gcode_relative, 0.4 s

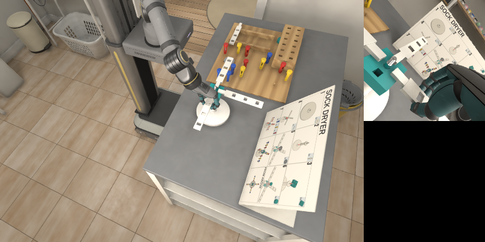R 451 -341 1021, 3 -4 -100, 100 -2 3, 21, tips 13 23 104, 17 56 105, 3 57 105. Base. Camera 595 -787 1717, -26 43 -87, 91 40 -7

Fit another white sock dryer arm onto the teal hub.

G91 G1 X9.3 Y1.2 Z0.0 A0.1 B0.2 C7.7 S6.2
M100 (thumb) -1.6 -12.8 4.3
M100 (index) 0.4 8.2 2.1
M100 (middle) -0.4 3.4 0.9
